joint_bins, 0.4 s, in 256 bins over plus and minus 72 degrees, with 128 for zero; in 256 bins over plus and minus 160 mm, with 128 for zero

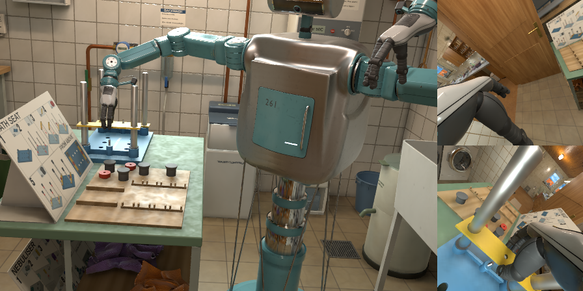R joints 80 100 -98 77 138 -57 -84, 327 -599 140, 2 -1 -100, 76 65 0, 38, tips 15 19 124, 21 72 126, 4 73 125. L joints 91 77 -30 117 99 -107 27, 354 360 474, 1 0 -100, -97 26 -1, 96, tips 15 12 123, 21 -106 124, 4 -106 125. Torso joints 351. Base. Camera 1266 641 610, -75 -58 -33, -63 77 8

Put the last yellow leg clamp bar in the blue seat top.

124 120 115 120 144 137 112 62 128 128 128 128 128 128 128 128 128 128 128 128 128 128 128 128 255 128 128 128 128 128 128 128 128 128 128 128 128 128
